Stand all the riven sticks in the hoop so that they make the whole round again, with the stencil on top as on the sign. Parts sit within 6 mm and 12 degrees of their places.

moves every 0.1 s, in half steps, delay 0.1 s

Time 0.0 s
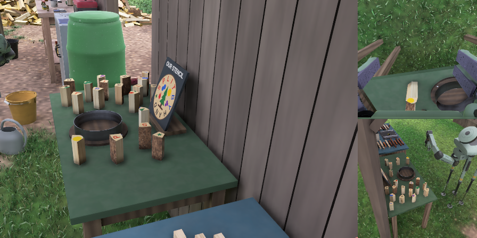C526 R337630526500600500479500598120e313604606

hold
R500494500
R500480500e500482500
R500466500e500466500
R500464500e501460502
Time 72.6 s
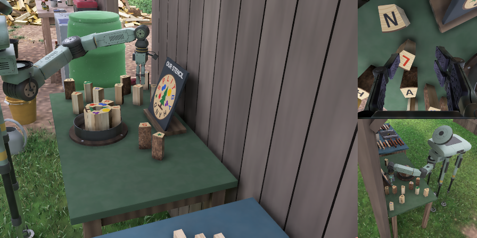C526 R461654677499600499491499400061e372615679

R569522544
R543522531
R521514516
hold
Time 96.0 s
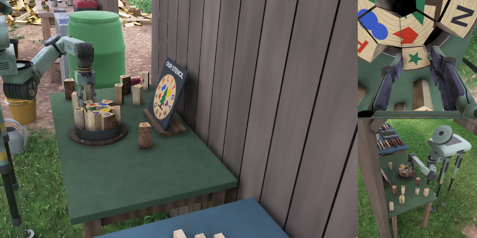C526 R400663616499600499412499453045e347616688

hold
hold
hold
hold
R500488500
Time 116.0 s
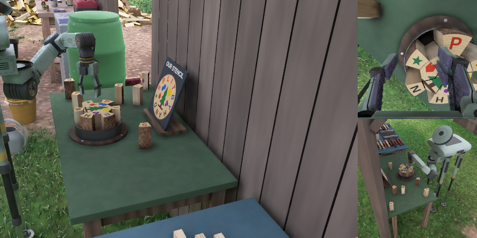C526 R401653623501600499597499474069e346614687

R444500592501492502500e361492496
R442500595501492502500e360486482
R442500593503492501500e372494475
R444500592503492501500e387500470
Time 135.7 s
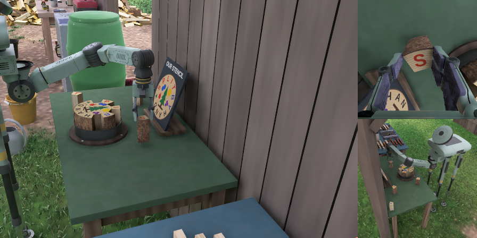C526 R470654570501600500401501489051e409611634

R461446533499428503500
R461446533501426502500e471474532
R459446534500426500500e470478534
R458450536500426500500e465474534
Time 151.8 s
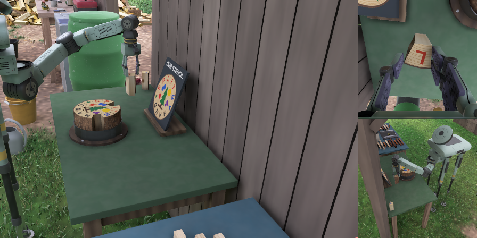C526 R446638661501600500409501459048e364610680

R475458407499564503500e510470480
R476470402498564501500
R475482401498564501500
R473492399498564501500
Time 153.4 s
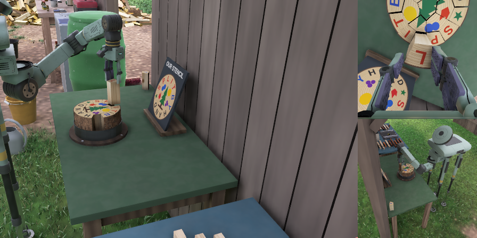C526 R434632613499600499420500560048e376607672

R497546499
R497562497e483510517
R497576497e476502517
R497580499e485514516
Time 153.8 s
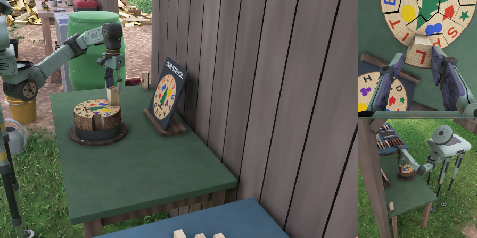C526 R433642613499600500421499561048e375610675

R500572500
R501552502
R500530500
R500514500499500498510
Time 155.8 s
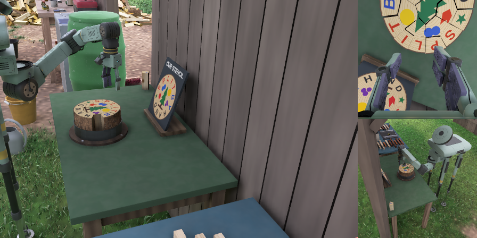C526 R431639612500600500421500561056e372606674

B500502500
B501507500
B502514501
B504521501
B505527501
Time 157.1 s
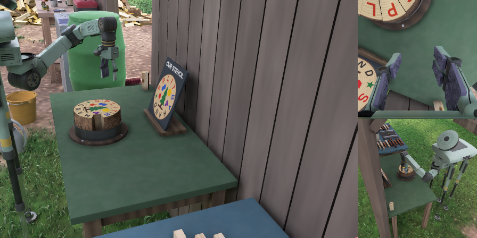C526 R422639646500600500420500560056e363606708

B504525501
B503519501
B502511501
B501505500
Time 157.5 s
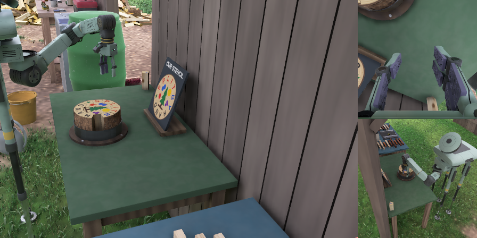C526 R419639658500600499420500560056e359606719

hold
hold
hold
hold
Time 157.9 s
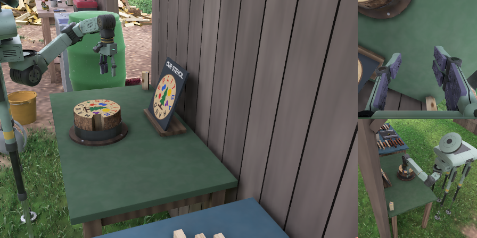C526 R419639659500600500420500560056e359606720

R503500509
R510502522500496500500
R519506542500492500500
R526508561500488500500
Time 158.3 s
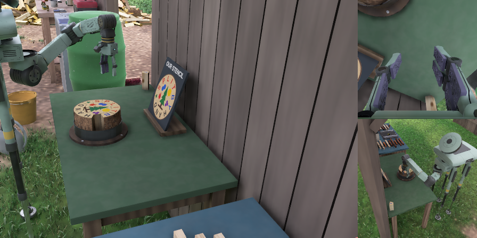C526 R420639661500600500419500559056e358607721

R534510579500482500500
R539510590502478499500
R542510595502478499500
R543510597502476499500
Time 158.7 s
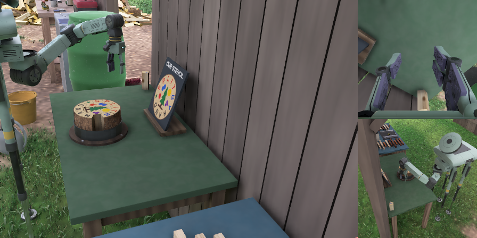C526 R426641677500600500413500548056e355609724

R543512597500476500500
R541512598500478500500
R541512596501478497500
R542510595503478497500
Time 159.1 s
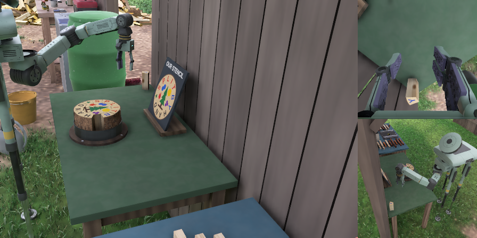C526 R436643698499600499406499533056e355612725

R542512595502478499500
R542514595502478499500
R544518595502476499500
R544520595502476499500
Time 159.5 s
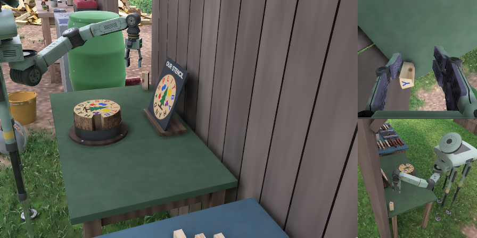C526 R444646718499600499401500517056e359614723

R541524592502478499500
R541530592503478497500
R535536575503482497500
R526536555504486499500
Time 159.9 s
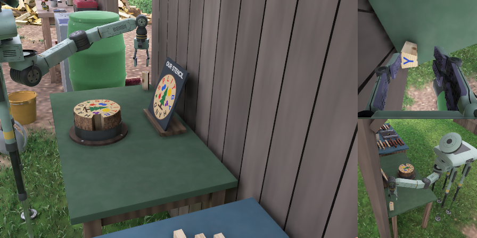C526 R453651739499600499400499500056e370616718

R517528530502490499500
R508516512
R503506503
R502502499
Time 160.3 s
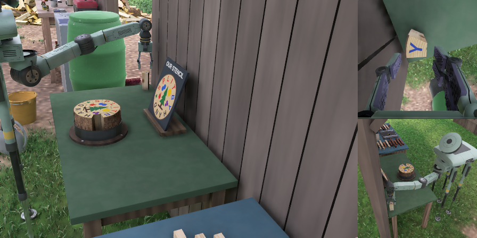C526 R457658746500600499400500492056e376619714

hold
hold
R502508495
R504516492
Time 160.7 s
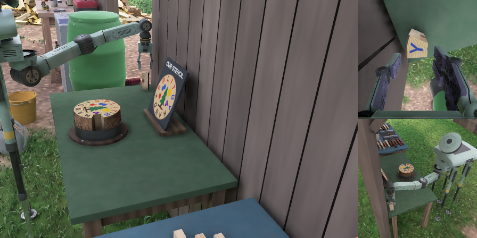C526 R457658746500600500400500492056e376620714

R504522494
R501522497
R501514497
R502506499502502499480
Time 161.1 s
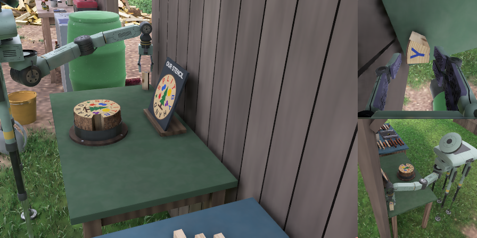C526 R458662745500600500400500492056e375622716

hold
R498502501500500500500
hold
hold
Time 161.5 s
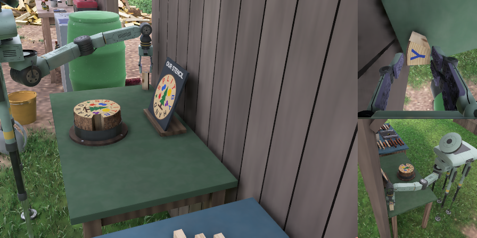C526 R458663745500600500400500493044e374622716

hold
hold
hold
R499488498500500500504
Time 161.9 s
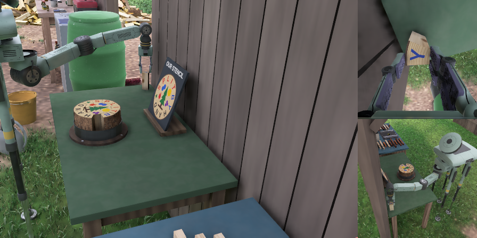C526 R458663745500600500400500493043e374622716

R500476494
R494462472500506500500
R489456445500512500500
R482456419500518500500
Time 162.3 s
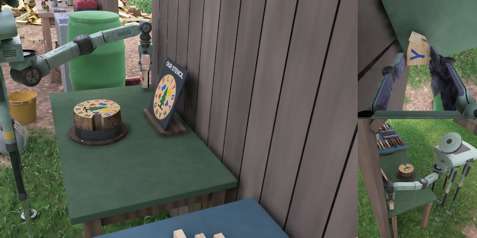C526 R457659743500600500400500494043e373620716

R479460406498522501500
R478462397498524501500
R477464400499522503500
R478462397499522503500
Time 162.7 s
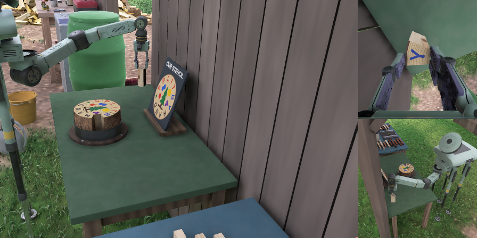C526 R453650723501600501400501509043e366615720

R478462395498524501500
R478464397498524501500
R478464395498524501500
R478468397498524501500
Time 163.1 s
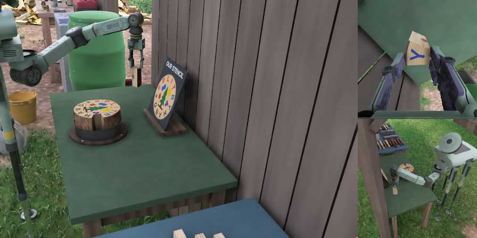C526 R448642701500600501404500527043e365611719

R478470395498524501500
R478470391498524501500
R478472391498522501500
R478476395498522501500
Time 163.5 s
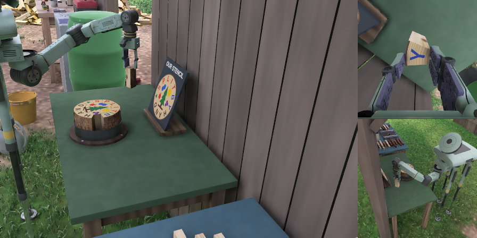C526 R443635678500600501410500543043e367607715

R478478395498524501500
R478482395498524501500
R477484394500522500500
R477486394500522500500
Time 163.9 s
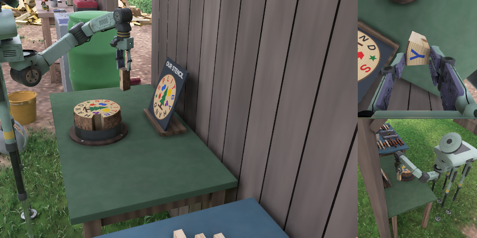C526 R438630656500600500419500558043e373603708

R476488392498524501500
R476492392498524501500
R477496394500524500500
R476498392500524500500
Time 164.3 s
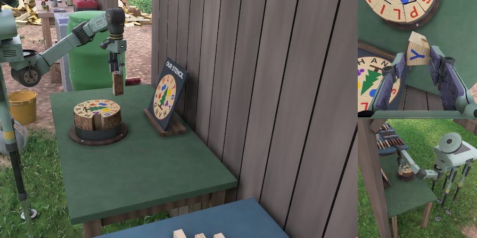C526 R433628632500600500430500571043e381600698

R478498391500522500500
R479500393498522501500
R477500394498524501500
R476500390498524501500
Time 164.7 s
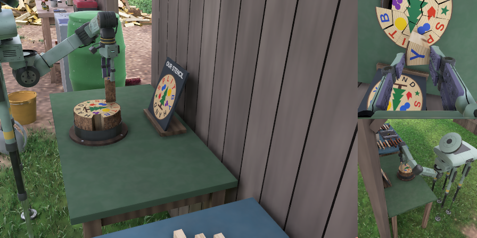C526 R428628609500600501443499582043e388598683

R477502394499522498500
R479506406499520498500
R481508418498518501500
R490508448498510501500
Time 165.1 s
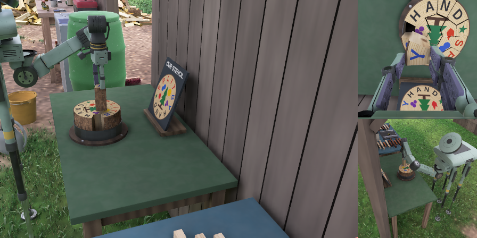C526 R423628586500600501458499591043e394598666

R496506476
R499502492
hold
R500500500
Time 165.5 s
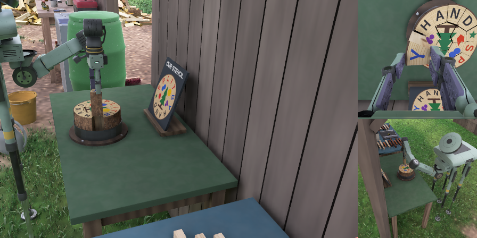C526 R422630579500600500462500593043e396598660

hold
hold
R498508501
R498516501499502498500
R501522502
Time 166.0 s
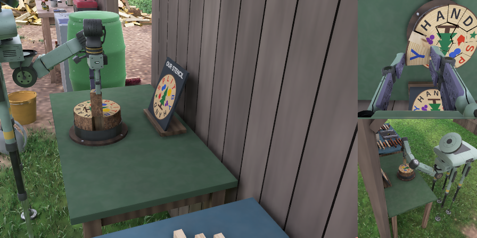C526 R421630579500600500462500593043e396598660

R501526502
R501530502
R499536503
R499540504
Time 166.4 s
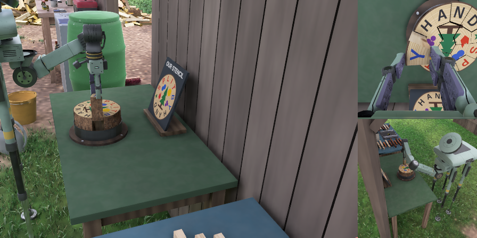C526 R421636579501600500463501593043e397601662

R499542503
R499546503e504512511
R501546502
R501546502
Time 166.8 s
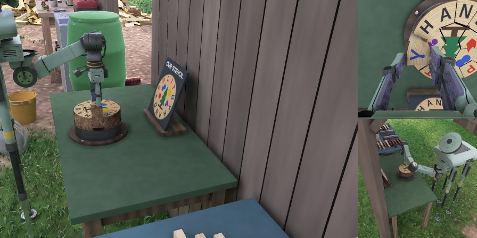C526 R421646579501600500463501593043e398604665

R500546500
R500542500
R500534500
R500522500
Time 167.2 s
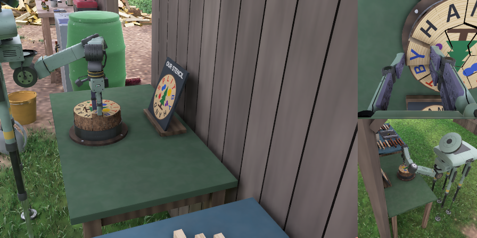C526 R421656580501600500463501593043e400608667

R500512500
hold
hold
R500500500502500499510
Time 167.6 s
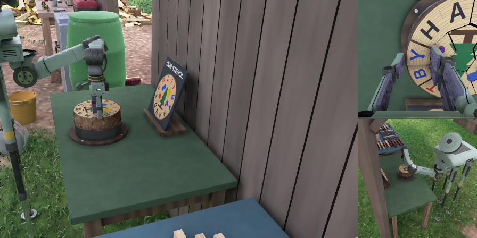C526 R421659580501600500463501593043e400610667

R500500500502500499509
hold
hold
R500498500
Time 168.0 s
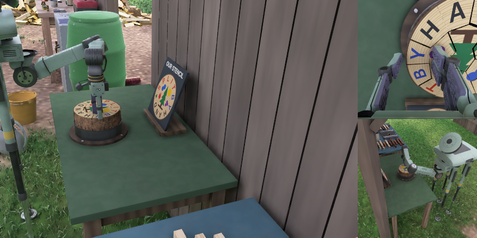C526 R421659580501600500463500593052e400610667

R500488500
R497474503498500501540
R486454514498500501540
R471438527501500502540
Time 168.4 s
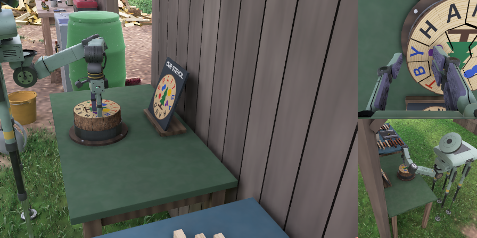C526 R421655580501600500463501593055e400609667

R454428544503500501540
R444428552500500500540
R445436554500500500536
R452448549
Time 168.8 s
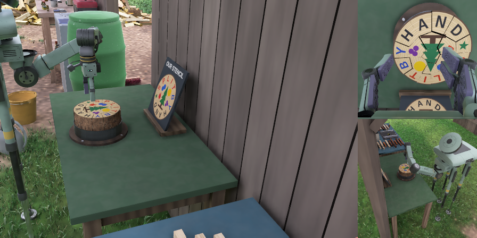C526 R411640590501600500463501593087e394602674

R468470530
R484486514
R495496504
hold
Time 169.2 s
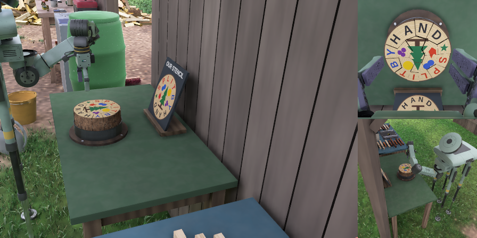C526 R405634595501600500463500593110e390598681

hold
hold
hold
hold
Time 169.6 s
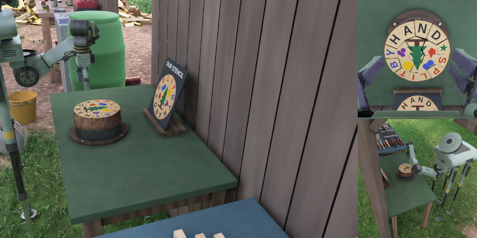C526 R405634595500600500463500593110e390598681

hold
hold
hold
hold
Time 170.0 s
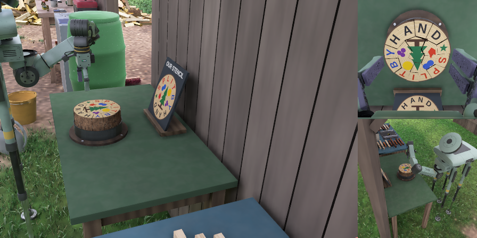C526 R405634595500600500463500593110e390598681

done
